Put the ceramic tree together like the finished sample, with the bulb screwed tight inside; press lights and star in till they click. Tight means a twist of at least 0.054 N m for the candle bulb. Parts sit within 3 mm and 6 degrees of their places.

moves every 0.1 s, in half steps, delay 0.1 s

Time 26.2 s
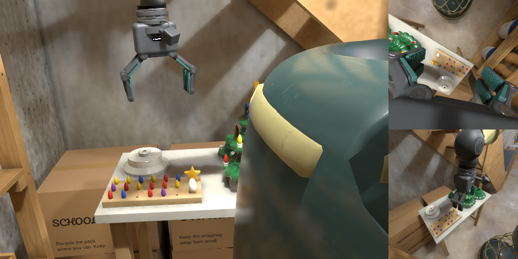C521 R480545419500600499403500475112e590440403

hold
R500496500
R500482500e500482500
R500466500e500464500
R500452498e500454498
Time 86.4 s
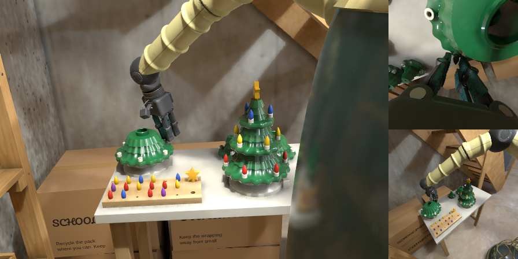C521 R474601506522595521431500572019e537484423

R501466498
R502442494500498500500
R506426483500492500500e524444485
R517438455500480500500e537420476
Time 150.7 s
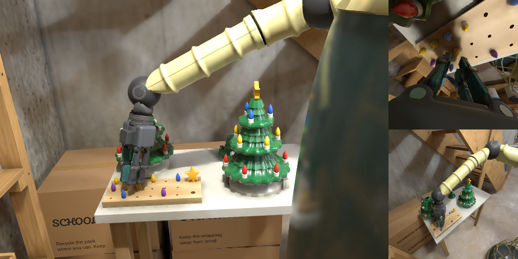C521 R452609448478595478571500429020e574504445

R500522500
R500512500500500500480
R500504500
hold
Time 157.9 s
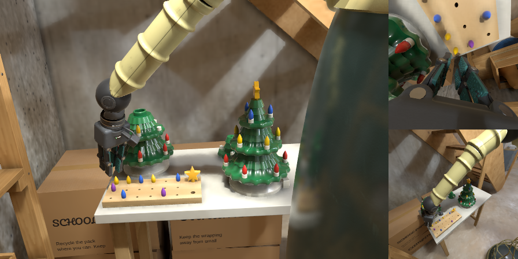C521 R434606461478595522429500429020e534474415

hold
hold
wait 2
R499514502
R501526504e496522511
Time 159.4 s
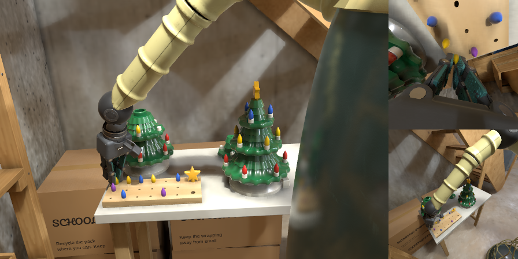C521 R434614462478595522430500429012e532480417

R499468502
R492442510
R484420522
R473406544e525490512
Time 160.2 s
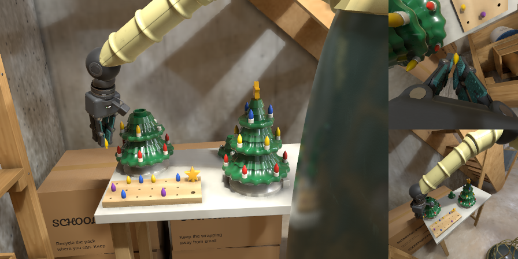C521 R427586475478595521430500429012e538477419

R504420590
R539446593
R568476588500502500500
R576502575
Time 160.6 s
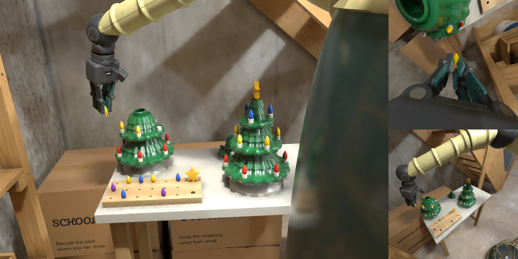C521 R428569494478595522429500429012e541481423

R567520560
R543536537e530518524
R520544517
R506536502
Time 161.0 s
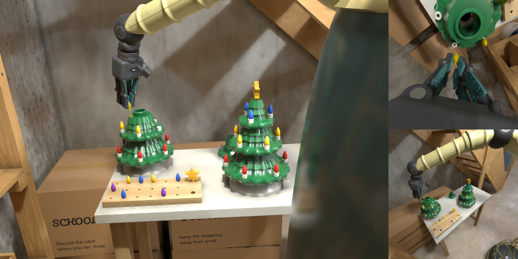C521 R441572507478595521429499430012e550483429

R501518498
hold
R500502500
hold
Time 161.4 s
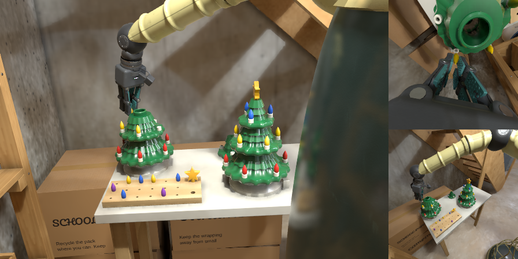C521 R442577508478595522429500430012e550485430

hold
hold
hold
hold
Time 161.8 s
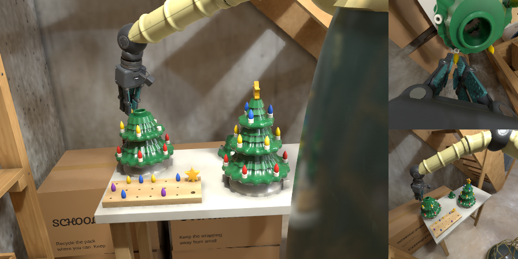C521 R442578508478595522429500430012e550486430

hold
R501502498
R499506497
R498510499
R500512500
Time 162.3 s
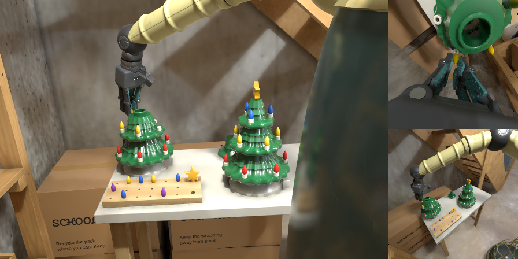C521 R442578508478595522429500430012e549486430

R500512500
R501510498
R501510498
R500512500
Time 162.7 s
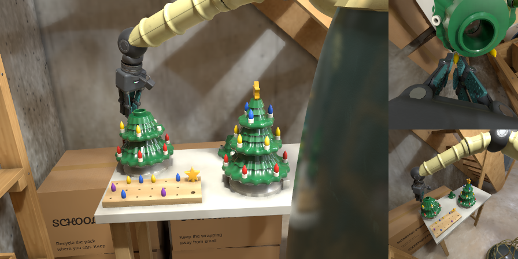C521 R442581508478595522429500430012e549487431

R500516500500500500500
R500518500
hold
hold
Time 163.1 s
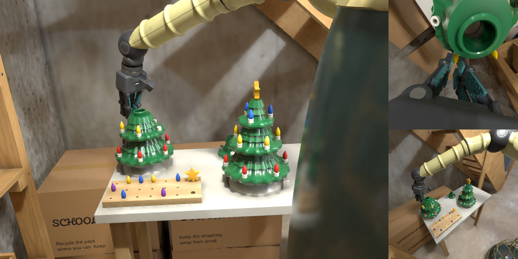C521 R442582508478595522429500430012e549487431

hold
hold
R500502500
R500500500500500500510
R500498500500500500508
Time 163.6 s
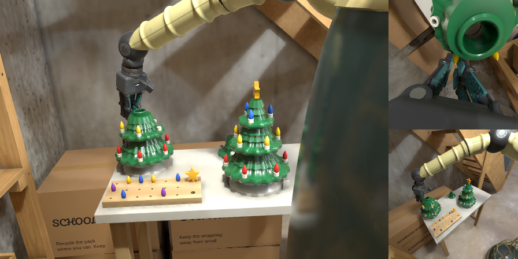C521 R442583508478595522429500430012e549488431

hold
hold
R501498498
R501484498
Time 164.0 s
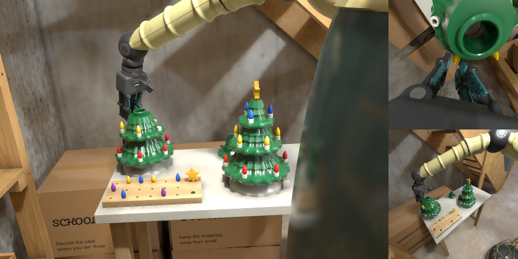C521 R442582508478595522429500430020e549487431

R500464500
R499434496
R499412483500498500500e517454487
R500410449500492500500e529436482
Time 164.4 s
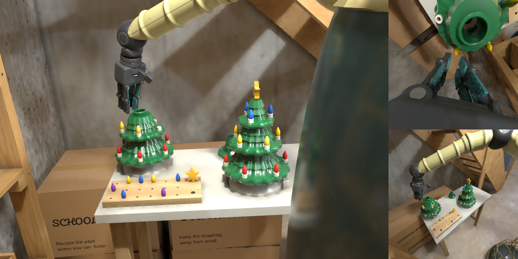C521 R442572507478595522429500430020e550483430

R503426415500486500500e537422476
R503460387500480500500e538422473
R501496374500478500500e531436475
R502542379498480499500e518460483
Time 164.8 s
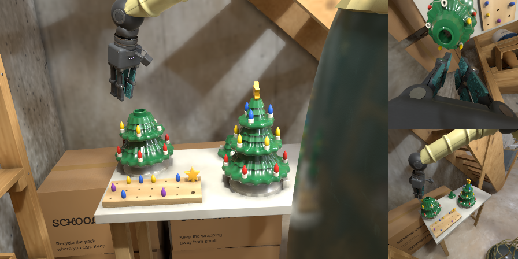C521 R442560487475595520437500422020e557467424

R501578393498482499500e501484490
R502606410498484499500e486506498
R500618429498488499500e475524505
R500626456498492499500
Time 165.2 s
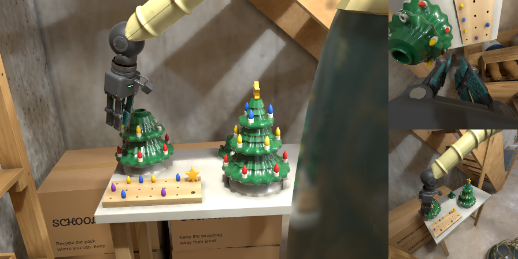C521 R443577466473595517447501415020e558462421

R501624479498496499500
R501604492
R501574496
R501542498
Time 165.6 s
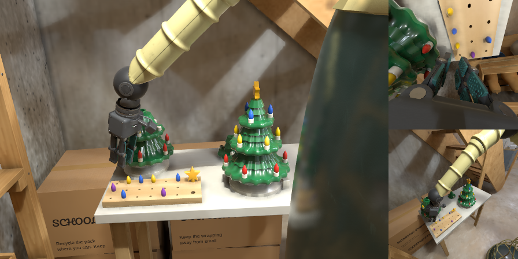C521 R443602461473595515450500413020e550472423

R501520498e498514508
R500506500e503506505
R500502500
hold
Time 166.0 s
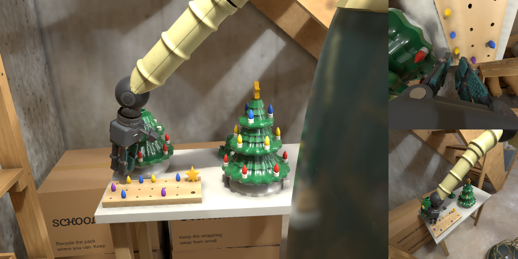C521 R443606461473595515450500414020e548475424

hold
R500500500
hold
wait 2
R502512501
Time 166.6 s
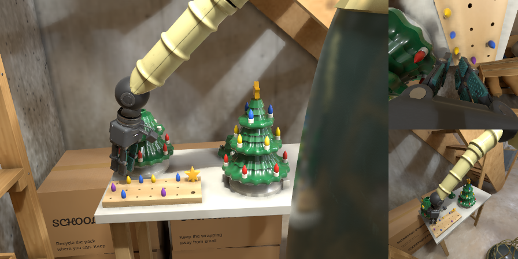C521 R443606461473595515450500414020e548475424

R502526501500498500500
R500534500
R500532500
R500522500
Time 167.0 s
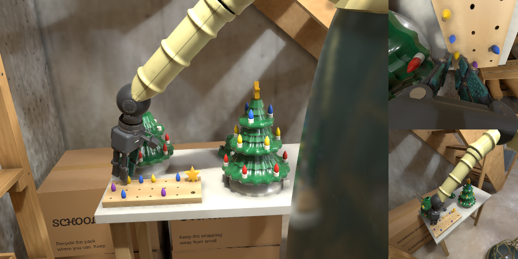C521 R443611461473595515450500413020e546478425

R500510500500500500480
R500504500
hold
hold
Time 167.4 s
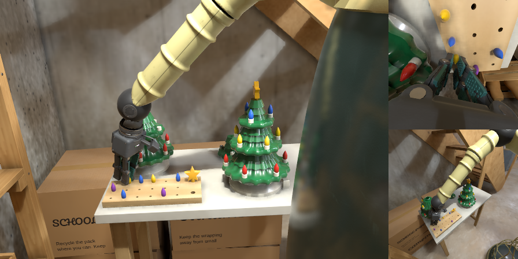C521 R443614461473595515451500413012e545480425

R500498500
R501484498
R501464498
R500432500e523464493
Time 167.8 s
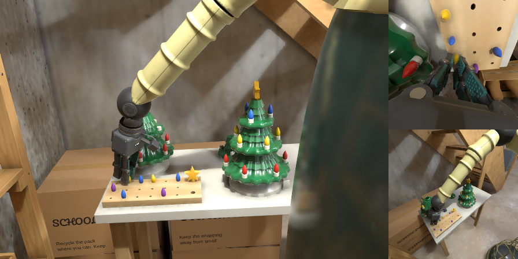C521 R443613461473595515450500413012e546479425

R500402500500502500500e535450490
R505382504500506500500e540440486
R511368512500512500500e543432478
R525368525500528500500e536426466
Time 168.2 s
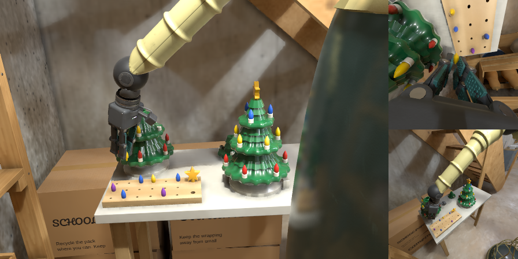C521 R444590462473595516448500415012e552468422

R541376543498546499500e528422454
R555390558498564499500e513428447
R561404572500578500500e497440444
R557428588501590498500e470464450
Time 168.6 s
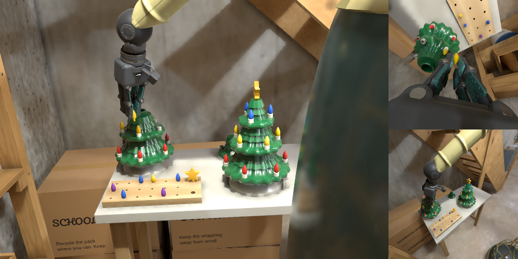C521 R453565472481595525419499441012e559452413

R549454602501598498500e442496464
R532490616501602498500e418540488
R516524619503600499500e406582511
R507558601503582499500e412600526
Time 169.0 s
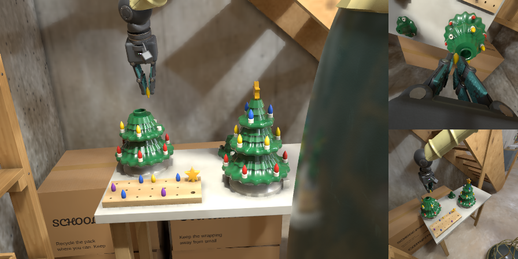C521 R463558495503596529400500509012e549451407

R503578575503562499500e431602530
R502578540504534499500
R499566515504512501500
R499540502
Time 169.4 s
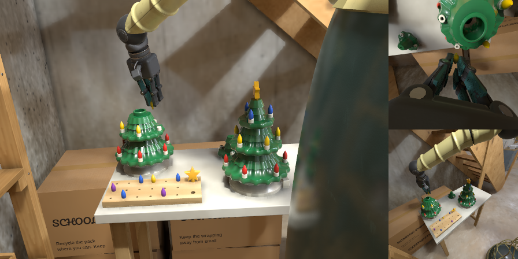C521 R464571508514595527411501545012e535471413

R501520498
R500508500
R500504500
R500502500
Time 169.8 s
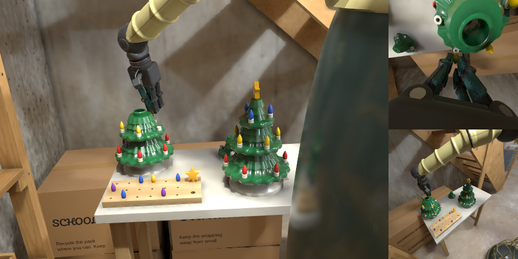C521 R463577508514595528411500546012e533474414

hold
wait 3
R501502498
R501506498
R501510498
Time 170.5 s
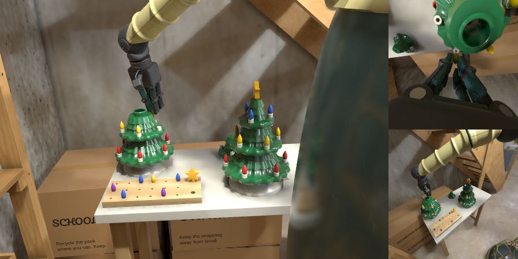C521 R464578508514595528411500546012e533474414

R501512498
R501512498
R501512498
R500510500
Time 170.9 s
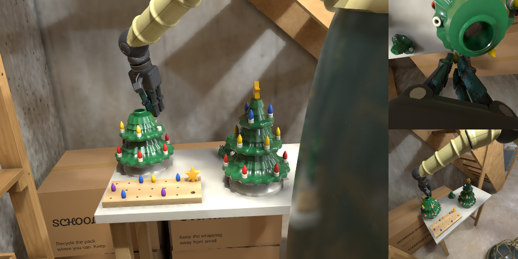C521 R464580508514595528411500546012e533475414

R500510500
R501514498
R500516500
hold
